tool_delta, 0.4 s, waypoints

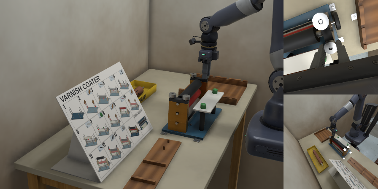R 290 543 1622, 0 100 1, 44 0 90, 27. Base. Camera 705, 1 37 93, 100 -2 0

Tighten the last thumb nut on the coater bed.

R501500500501501505513 B500500500
